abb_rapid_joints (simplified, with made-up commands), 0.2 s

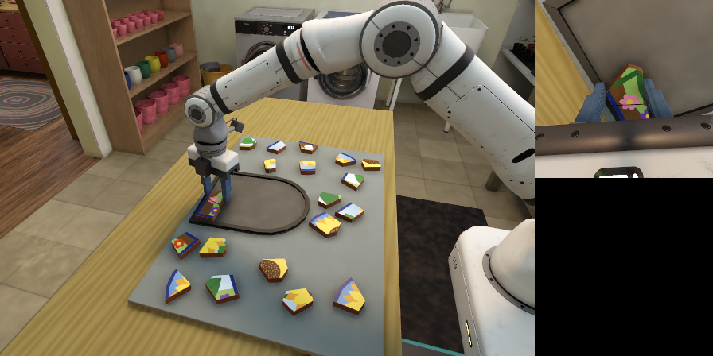R joints 6 48 74 2 58 99, 715 -43 36, 0 0 -100, -96 27 0, 47. Torso joints 492. Camera 423 511 539, 23 -77 -60, -96 -28 -1
MoveAbsJ [5.9,48.4,73.8,1.6,57.8,98.9], v10, fine, tool0;
g_MoveTo 46.9;
Set_torso [492.4];

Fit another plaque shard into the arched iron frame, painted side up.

MoveAbsJ [5.9,48.3,74.0,1.5,57.7,99.0], v10, fine, tool0;
g_MoveTo 61.9;
